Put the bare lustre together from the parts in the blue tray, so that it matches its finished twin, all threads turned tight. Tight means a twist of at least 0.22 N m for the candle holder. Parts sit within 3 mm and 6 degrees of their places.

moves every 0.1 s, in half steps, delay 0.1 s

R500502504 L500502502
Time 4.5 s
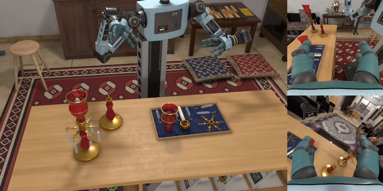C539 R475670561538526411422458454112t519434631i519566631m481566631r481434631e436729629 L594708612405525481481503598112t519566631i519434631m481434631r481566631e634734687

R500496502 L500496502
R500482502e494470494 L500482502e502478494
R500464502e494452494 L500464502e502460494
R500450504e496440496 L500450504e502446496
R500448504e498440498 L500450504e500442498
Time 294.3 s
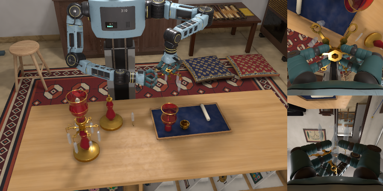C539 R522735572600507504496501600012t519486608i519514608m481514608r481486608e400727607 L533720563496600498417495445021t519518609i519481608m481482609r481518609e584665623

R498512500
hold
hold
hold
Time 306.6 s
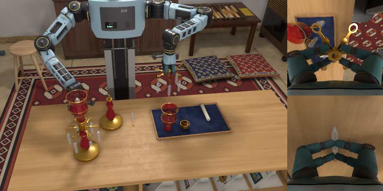C539 R412781535500600500528500404000t519493609i519507609m481507609r481493609e367693587 L533720564500600505489495599021t519518609i519481608m481482609r481518609e582664620

R500482502t500497500i500502499m500502499r500498499
R498468502t500489501i500512501m500512501r500488501
R498460502t500488501i500516501m500516501r500484501
R500460502t500487501i500514501m500514501r500486501 Lt500490493i501512494m501513491r501488492
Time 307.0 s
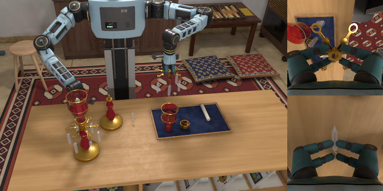C539 R412778535500600500529500404009t519487609i519512609m481512609r481488609e366692587 L532720564500600505489495599021t519518609i519481608m481482609r481518609e582664620

R500472502t500492500
hold
hold
hold
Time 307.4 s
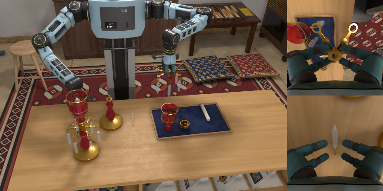C539 R412773535500600500529500404029t519477609i519523609m481523609r481477609e364690587 L533720564500600505489495599021t519518609i519481609m481482609r481518609e582664620

hold
Rt500500501i500501501m500501501r500499501
Rt500493509i500507509m500507509r500493509
Rt500480519i500522519m500522519r500479519
Rt500466520i500535520m500535520r500465520
Rt500468513i500531514m500531514r500469514
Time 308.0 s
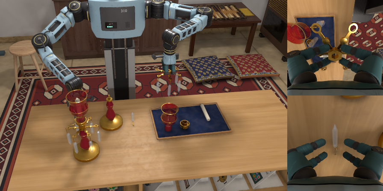C539 R412773535500600500528500404045t519469619i519530618m481530618r481470618e364690587 L532720564500600505489495599021t519518609i519481609m481482609r481518609e582664620

Rt500480504i500524504m500524504r500475504
Rt500490499i500513500r500487500
hold
hold
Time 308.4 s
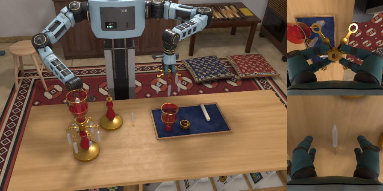C539 R412773535500600500528500404111t519437632i519564631m481563631r481436631e364690587 L532720564500600505489495599021t519518609i519481609m481482609r481518609e582664620

Rt500508500i500491500m500491500r500509500
Rt500513500i500487500m500487500r500513500
Rt500513500i500488500m500488500r500512500
Rt500512500i500489500m500488500r500511500
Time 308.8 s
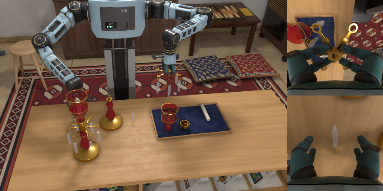C539 R412773535500600500528500404101t519442631i519559631m481558631r481441631e364690587 L532720564500600505489495599021t519518609i519481609m481482609r481518609e582664620

Rt500512500i500488500m500488500r500512500
Rt500512500i500488500m500488500r500512500
Rt500512500i500489500m500488500r500511500
Rt500512500i500489500m500488500r500511500
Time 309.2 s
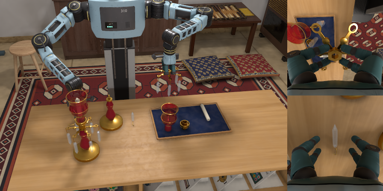C539 R412773535500600500528500404072t519458631i519545631m481544631r481454631e364690587 L532720564500600505489495599021t519518609i519481609m481482609r481518609e582664620

Rt500512500i500488500m500488500r500512500
Rt500512500i500488500m500488500r500512500
Rt500512500i500488500m500488500r500512500
Rt500505500i500488500m500488500r500512500
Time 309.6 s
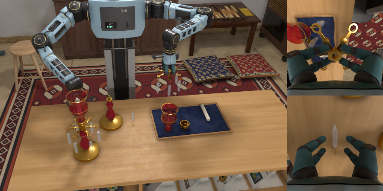C539 R412773535500600500528500404044t519472631i519533631m481531631r481467631e364690587 L532720564500600505489495599021t519518609i519481609m481482609r481518609e582664620

Rt500505500i500494500m500494500r500506500
Ri500494500m500495500r500506500
Ri500496499m500497499r500504499
Ri500498500m500498500r500502500
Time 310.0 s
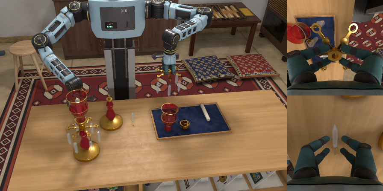C539 R412773535500600500528500404026t519480631i519523631m481521631r481477631e364690587 L532720564500600505489495599021t519518609i519481609m481482609r481518609e582664620

Ri500498500r500502500
R500504502
hold
R500506502
hold
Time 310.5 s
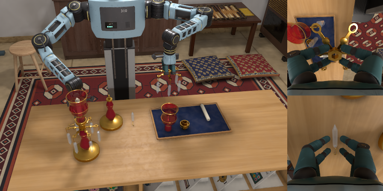C539 R412774535500600500528500404022t519481631i519519631m481519631r481480631e364690587 L532720564500600505489495599021t519518609i519481609m481482609r481518609e582664620

R500506502
hold
R500506502
R498508502
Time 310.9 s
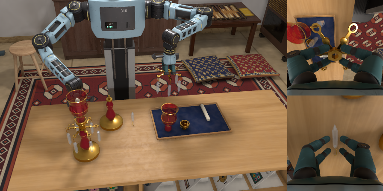C539 R412774535500600500528500404022t519481631i519519631m481519631r481481631e364691587 L532720564500600505489495599021t519518609i519481609m481482609r481518609e582664620

R498508502
R500508500
R500508500
R500510502
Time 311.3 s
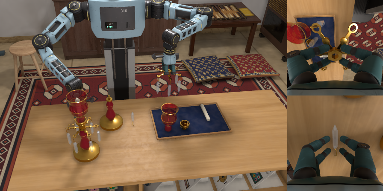C539 R412775535500600500529500404022t519481631i519519631m481519631r481481631e364691587 L532720564500600505489495599021t519518609i519481609m481482609r481518609e582664620

R500510502
R500510502
R498510502
R498510502
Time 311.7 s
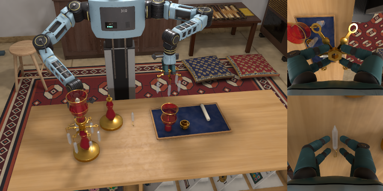C539 R412777535500600500528500404022t519481631i519519631m481519631r481481631e365692587 L532720564500600505489495599021t519518609i519481609m481482609r481518609e582664620

R498508502
R500508502500498500500
R500508502
R500508502
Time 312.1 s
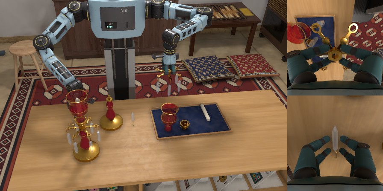C539 R412778535500600500529500404022t519481631i519519631m481519631r481481631e365692587 L532720564500600505489495599021t519518609i519481609m481482609r481518609e582664620

hold
R498506500
R500506502
R500506502
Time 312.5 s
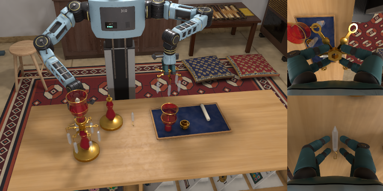C539 R412779535500600500529500404022t519481631i519519631m481519631r481481631e366692587 L533720564500600505489495599021t519518609i519481609m481482609r481518609e582664620

R500506502
hold
R500504502
R500506502
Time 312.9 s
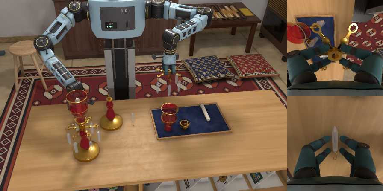C539 R412779535500600500529500404022t519481631i519519631m481519631r481481631e366693587 L533720564500600505489495599021t519518609i519481609m481482609r481518609e582664620

R500508502
R500512502
R500514502
R498514502
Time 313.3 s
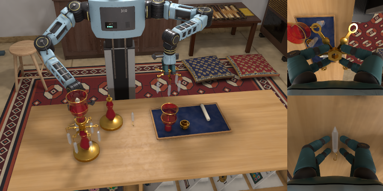C539 R412780535500600500529500404022t519481631i519519631m481519631r481481631e366693587 L533720564500600505489495599021t519518609i519481609m481482609r481518609e582664620

R498512500
hold
hold
R500504502
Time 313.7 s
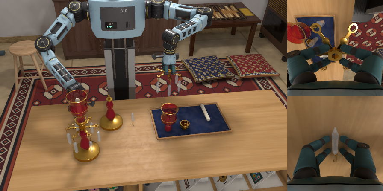C539 R412782535500600500529500404022t519481631i519519631m481519631r481481631e367694586 L533720564500600505489495599021t519518609i519481609m481482609r481518609e582664620

Rt500502500i500497500m500497500r500503500
Rt500505500i500495500m500495500r500505500
Ri500495500m500495500r500505500
Rt500505500i500495500m500495500r500505500
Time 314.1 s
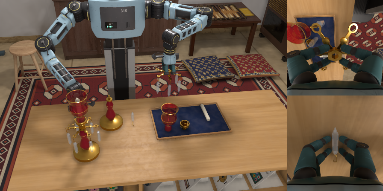C539 R412782535500600500529500404017t519484631i519517631m481516631r481483631e367694586 L533720564500600505489495599021t519518609i519481609m481482609r481518609e582664620

Rt500505500i500495500m500495500r500505500
Rt500501500i500497500m500499500r500503500
Rt500503499i500494498m500494498r500506498
R498506500t500506497i500489495m500489495r500510495
Rr500511495
R498506502t500505498i500492497m500492497r500508497
R498508502
R498510502
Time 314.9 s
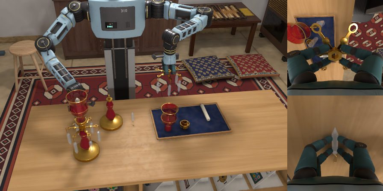C539 R412782535500600500529500404010t519486631i519513631m481513631r481486631e367694586 L533720564500600505489495599021t519518609i519481609m481482609r481518609e582664620

R498512502
hold
hold
R498510502
R498506502
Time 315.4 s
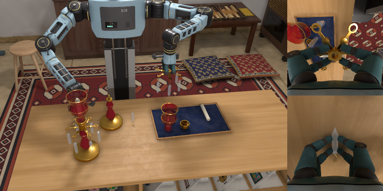C539 R412782535500600500529500404010t519487631i519513631m481513631r481486631e367694586 L533720564500600505489495599021t519518609i519481609m481482609r481518609e582664620

R498502502 Li501512493m501513491r501488492
R498498502
R498494502
R498490502
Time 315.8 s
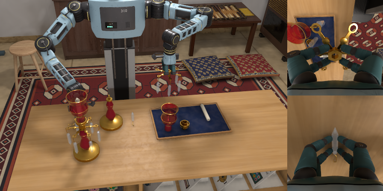C539 R412782535500600500529500404011t519487631i519513631m481513631r481486631e367694586 L533720564500600505489495599021t519518609i519481609m481482609r481518609e582664620

R500486502
R500484502i500495498
R500482500m500496498
R500480502t500502500i500496499m500496499r500504499
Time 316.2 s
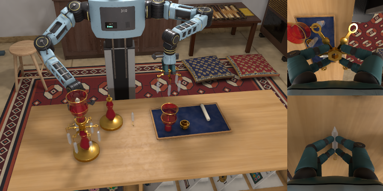C539 R412779535500600500529500404001t519491629i519508629m481507629r481492629e366693587 L533720564500600505489495599021t519518609i519481609m481482609r481518609e582664620

R500480502t500503500i500496499m500496499r500504499
R498480502t500501501i500501502m500500502r500500502
R498486502t500502501i500500502m500500502r500500502
Rt500502501i500499502m500498502r500502502
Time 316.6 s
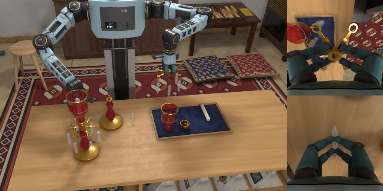C539 R412776535500600500529500404000t519492630i519507630m481507630r481492630e365692587 L532720564500600505489495599021t519518609i519481609m481482609r481518609e582664620

Rt500503501i500497501r500504501
R500500500t500502499i500497499m500497498r500504498
R500502502t500502499m500496498r500504498
Rt500491502i500508502m500507502r500492502
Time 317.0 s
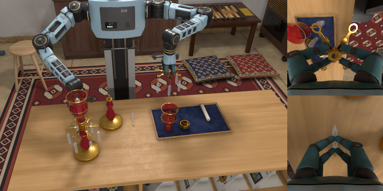C539 R412775535500600500529500404000t519493631i519506631m481507631r481493631e364691587 L532720564500600505489495599021t519518609i519481609m481482609r481518609e582664620

Rt500477505i500527505m500529506r500473505
Rt500458504i500541504m500541504r500460504
Rt500457500i500544500m500545500r500451498
Rt500466496i500535497m500535496r500463496
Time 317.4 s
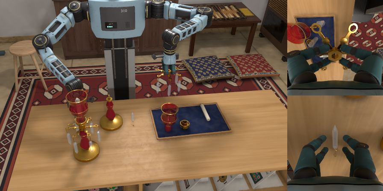C539 R412776535500600500529500404056t519462637i519534636m481535637r481466636e364691587 L532720564500600505489495599021t519518609i519481609m481482609r481518609e582664620

Rt500479495i500525495m500524495r500476495
Rm500513496
hold
Rt500507499i500494499m500495498r500506499
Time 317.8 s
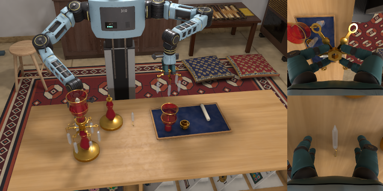C539 R412776535500600500529500404112t519435632i519564632m481564632r481436632e364691587 L532720564500600505489495599021t519518609i519481609m481482609r481518609e582664620

Rt500512499i500489499m500489499r500511499
Ri500489499r500511499
Rt500511500i500490500m500489500r500511500
Rt500513497i500489500m500489500r500512499
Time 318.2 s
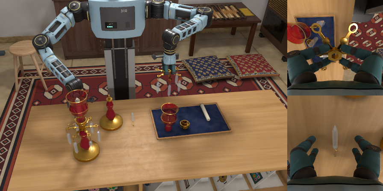C539 R412776535500600500529500404092t519446631i519554631m481555631r481446631e364691587 L532720564500600505489495599021t519518609i519481609m481482609r481518609e582664620

Rt500513493i500488495m500488496r500512494
Rt500515486i500489491m500489491r500512489
Rt500515484i500484484m500485484r500517483
Rt500512487i500485484m500485484r500514485
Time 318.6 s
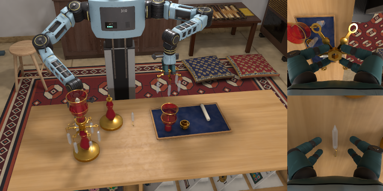C539 R412776535500600500529500404060t519464621i519541626m481541626r481460624e364691587 L532720564500600505489495599021t519518609i519481609m481482609r481518609e582664620

Rt500509491i500488487m500488487r500511488
Rt500508495i500492491m500491491r500508492
Rt500508498i500492495m500492495r500508496
Rt500504499i500492497m500492497r500505498
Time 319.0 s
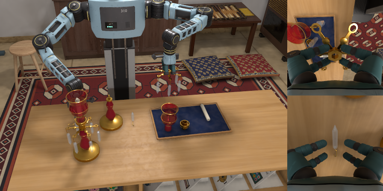C539 R412776535500600500529500404032t519477609i519526611m481526611r481475610e364691587 L532720564500600505489495599021t519518609i519481609m481482609r481518609e582664620

Rt500503500i500497499m500498499r500505500
Ri500499499m500498499r500501499
Rt500503499i500497498m500497498r500504498
Rt500501500i500499500m500499500r500501500
Rt500502499i500497499m500497499r500504499
R498504502t500499501i500499501m500499501r500501501
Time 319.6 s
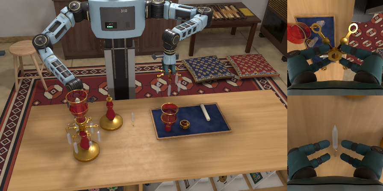C539 R412776535500600500529500404021t519482609i519519608m481520609r481481608e364691587 L532720564500600505489495599021t519518609i519481609m481482609r481518609e582664620

Rr500500501
hold
R500504502
R500504502
R500506500
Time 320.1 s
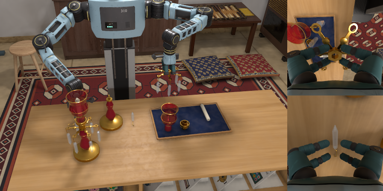C539 R412776535500600500529500404021t519481610i519519609m481519609r481482609e365691587 L532720564500600505489495599021t519518609i519481609m481482609r481518609e582664620

R500506500
R500506502
R500506502
R500506502
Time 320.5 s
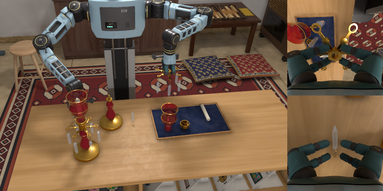C539 R412777535499600500529500404021t519481610i519519609m481519609r481482609e365692587 L533720564500600505489495599021t519518609i519481609m481482609r481518609e582664620

R500506502
R498508502
hold
R498506502
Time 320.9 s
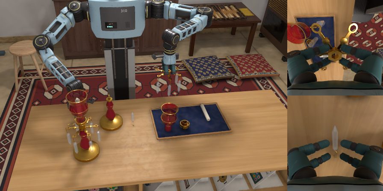C539 R412778535500600500529500404021t519481610i519519609m481519609r481482609e365692587 L533720564500600505489495599021t519518609i519481609m481482609r481518609e582664620

R500506502
R500506502
R500506502
R498506502
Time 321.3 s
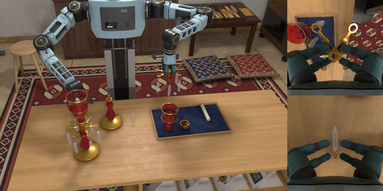C539 R412778535500600500529500404021t519481610i519519609m481519609r481482609e365692587 L532720564500600505489495599021t519518609i519481609m481482609r481518609e582664620

hold
R498506502
hold
R500504500
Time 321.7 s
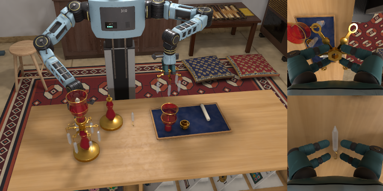C539 R412779535500600500529500404021t519481610i519519609m481519609r481482609e365692587 L532720564500600505489495599021t519518609i519481609m481482609r481518609e582664620

R500506500
R500514502
R500524502
R500534502
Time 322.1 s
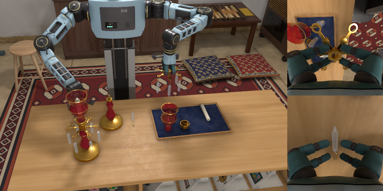C539 R412780535500600500529500404021t519481610i519519609m481519609r481482609e366693587 L533720564500600505489495599021t519518609i519481609m481482609r481518609e582664620

R500536502
R500534502
R500526502
R500516502
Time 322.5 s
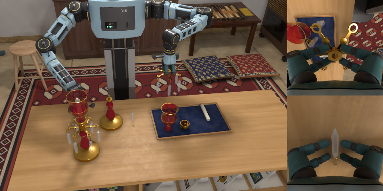C539 R412785535500600500529501404021t519481610i519519609m481519609r481482609e368695587 L533720564500600505489495599021t519518609i519481609m481482609r481518609e582664620

hold
hold
Rt500505500i500495500m500495500r500505500
hold
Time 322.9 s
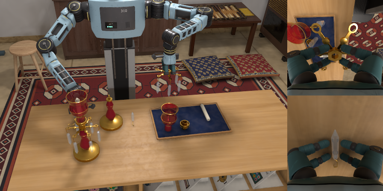C539 R412787535500600500529500404021t519482610i519519609m481519609r481482609e369696587 L533720564500600505489495599021t519518609i519481609m481482609r481518609e582664620

Rt500506500i500495500m500495500r500505500
Rt500506500i500495500m500495500r500505500
Rt500505500i500495500m500495500r500505500
Rt500500499i500501500m500499500r500503500
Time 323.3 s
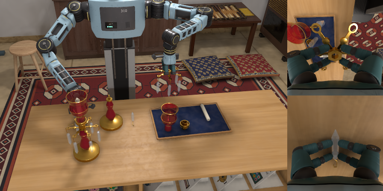C539 R412787535500600500529500404009t519488610i519513609m481513610r481487609e369696587 L533720564500600505489495599021t519518609i519481609m481482609r481518609e582664620

Rt500502498i500497498m500498498r500502498
Rt500503497i500495496m500496496r500504496
hold
Ri500496497
Rm500497498r500503498
